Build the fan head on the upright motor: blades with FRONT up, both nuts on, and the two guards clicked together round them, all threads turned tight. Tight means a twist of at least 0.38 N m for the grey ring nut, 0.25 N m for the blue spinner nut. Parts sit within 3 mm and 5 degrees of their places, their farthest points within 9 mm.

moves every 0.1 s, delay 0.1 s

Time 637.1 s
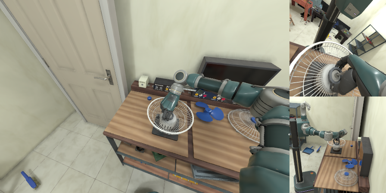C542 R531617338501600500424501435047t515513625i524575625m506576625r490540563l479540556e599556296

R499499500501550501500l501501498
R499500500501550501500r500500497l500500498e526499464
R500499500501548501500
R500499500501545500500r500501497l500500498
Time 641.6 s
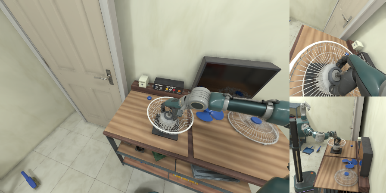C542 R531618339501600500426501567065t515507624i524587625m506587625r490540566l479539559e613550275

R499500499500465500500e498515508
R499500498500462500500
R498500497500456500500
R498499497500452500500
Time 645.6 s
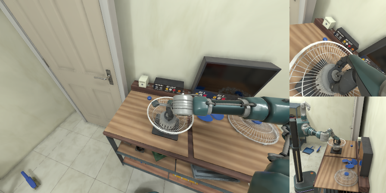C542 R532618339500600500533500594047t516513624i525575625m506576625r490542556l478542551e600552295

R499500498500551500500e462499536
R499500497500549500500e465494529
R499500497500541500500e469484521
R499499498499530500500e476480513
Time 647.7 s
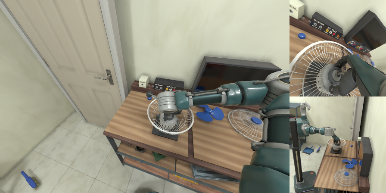C542 R532619339500600500549500587065t515507624i524586626m506586626r490540562l479539556e596545298

R498499499500449500500r500500502l500500503
R498499499501449500500r500500502
R499500499501453500500r500500502l500500501e526511461
R499500499500458501500r500500502
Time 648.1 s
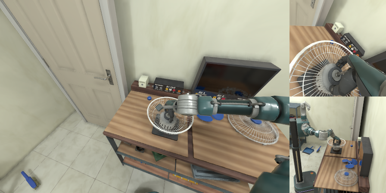C542 R531619339501600500477500597064t515507624i524586626m506586626r490540565l478539559e610549281

R498499499500462501500
R499499499500465500500
R500499499500466500500
R499500499500467500500e502505498
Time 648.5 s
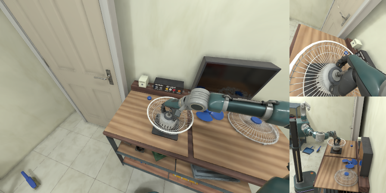C542 R531618339501600500429501571064t515507624i524586626m506586626r490540566l478539559e613550275

R499500499501466500500e500510503
R499499499501465500500e497512508
R499499498500461500500e493513515
R499500498500455500500
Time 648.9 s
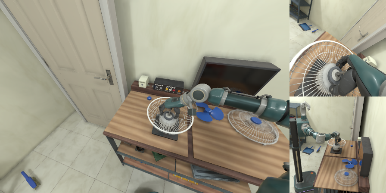C542 R531618339501600500403501525064t515507624i524586626m506586626r490540566l478539559e611555279

R499500498500450500500
R498499498500448500500
R498499497500448499500
R499499497500449499500e470499536
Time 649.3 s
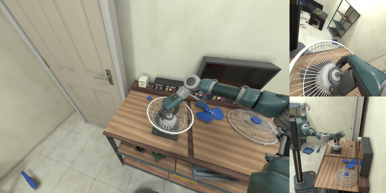C542 R531618338500600501413500451064t515507624i524586626m506586626r490540566l478539559e602557292

R500499498500449499500
R500500498500448499500e467494531
R500500498500452499500t500505500i500496500m500495500
R500499499500461498500e475493519
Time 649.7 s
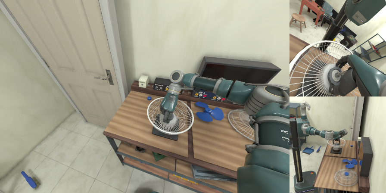C542 R531618338499600500470500405063t515508624i524586626m506585626r490540566l478539559e590555305

R501500499500473498500t500505500i500496500m500495500
R500499499501487499500t500505500i500495500m500494500
Rt500499500m500494500
R500500499500500500500t500499500i500495500m500494500
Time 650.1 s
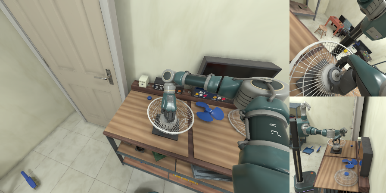C542 R532618338500600501494501400052t515511624i524579626m506578626r490540566l478539559e585553308

Ri500495500m500494500
Ri500494500m500499499
R499499499500505500500i500494500m500500499
R499500499500517500500t501515499i499493499m500492498r500500499l501500499
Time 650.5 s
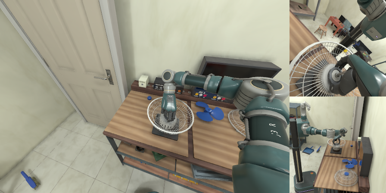C542 R532618338500600500491500400051t515510624i524575626m506576625r490540566l478539559e586554308

R499500499501530500500t502532494i498485496m500484495r500500497l501500497
R498500500501540500500t504545486i497478493m499477491e522500482
R498499500500546500500t504543487m499477492r500500497l501500497
R498499500500549500500t504544486i497477494m499476492r500500497l501500497
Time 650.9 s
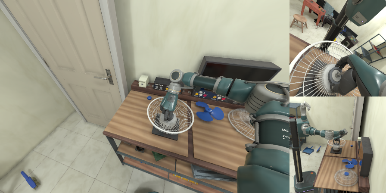C542 R532618338501600500440501420046t515514624i524574625m506575625r490540563l479539557e595554301

R499499500501549501500e531500467
R499500500501549501500i497477493r500500497l500500498
R499500500501549500500i497476493m500475491r500501497l500500498
R500500501501549500500t503541487i497477493m500477491
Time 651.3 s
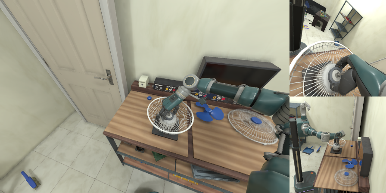C542 R531619339501600500402501482045t515514624i524574625m505575625r490540559l479539554e607555287

R500500501501546501500r500501498l500501498
R500499500501542501500t504543486i497476493m500476491e514497474
R500500500500539500500r499501499
R500500500500537500500r499501499l500501499
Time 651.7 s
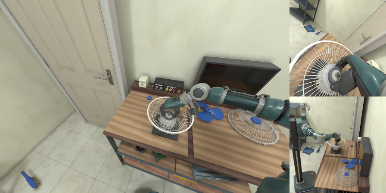C542 R531618339500600500411500545045t515514624i524574625m506575625r490541557l479540552e613554276

R500500499500536500500t503542487i497477494
R500500499500537500500t502534491i498481495m499480493r500501499l500501499
R500500499500539500500t503538489i497480494m499478492l500501499e500508503
R500500499501540500500t502535491i497481495m499480493r500502499
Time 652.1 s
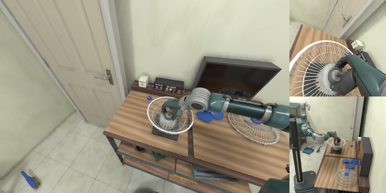C542 R531619339500600500448500585046t515514624i525574625m506575625r490542556l478541551e613556275

R500500499501538500500t503539488i497479494m499478492
R500499499500533500500t504543486i497477493m499476491
R500499499500521500500
R500499499501509500500t504541487i497478494
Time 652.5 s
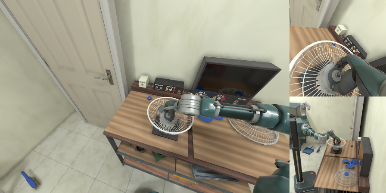C542 R531619339500600500491500600045t514514624i525573625m505575625r490543556l478542550e610557282

Rt506544486i497477494m500475491
hold
hold
R500499499500505500500i496477493m499475490
R500499499500513500500
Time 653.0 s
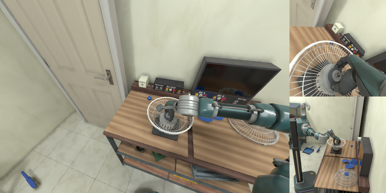C542 R531619339500600501494499600045t514514624i525573626m506575626r490543556l478542550e609557283

R500499499500517500500
R501499498500518499500
R501499498500513499500t510544485
hold
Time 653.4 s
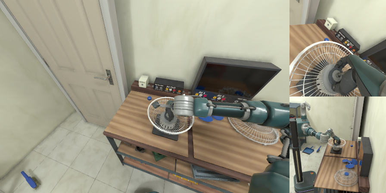C542 R532619339500600500517500599045t508514624i525572625m506576626r490543556l478542550e606557288

Rt514544486m499474490
hold
R499499498t515544486
R499499498500505500500
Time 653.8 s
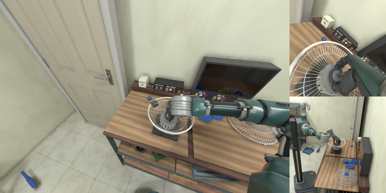C542 R532619339501600500518499598045t509514624i525572625m507575626r490543556l478542550e605557288

R499499498500510500500t516544485
R499499498500512500500
R499499498500513500500
R499499498500510500500
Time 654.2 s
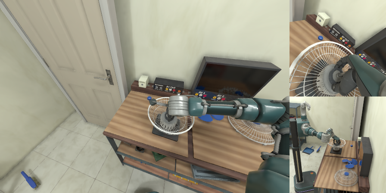C542 R532619339500600500532500595045t510514624i525572625m507576626r490543556l478542550e603557292

Rt517545485
hold
hold
R500499499500505500500t518545484m498473489
R500499499500508500500
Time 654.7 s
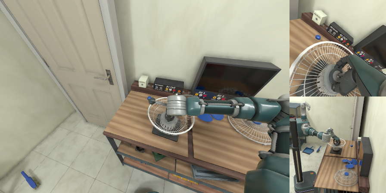C542 R532619339500600500536500593045t510514624i525571625m507576626r490543556l478542550e602557293

R499499499501509500500
R499499499501509500500t517546484
R499499499500507500500
Re499495502
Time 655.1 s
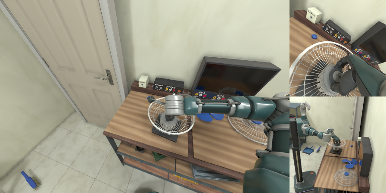C542 R532619339500600500544500590045t514513624i525571625m506575626r490543556l478542550e600558295

hold
hold
R499499499500505500500
R499499499500508500500
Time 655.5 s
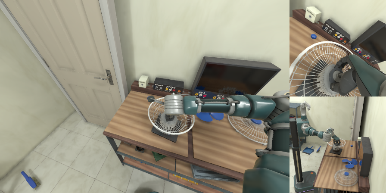C542 R532619339500600500545500589045t514513624i525571625m506575626r490543556l478542550e600556296

R499499499501510500500
R500499499501508500500
R500499499500498500500
R499499499500488499500
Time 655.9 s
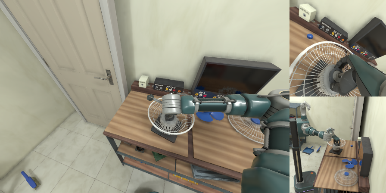C542 R532619339500600500549500587045t516513625i524571625m506575625r490543556l478542550e599557296

R499499499500490499500
R498499499501497500500t510546484m500476490
hold
Rt506546484i497479494
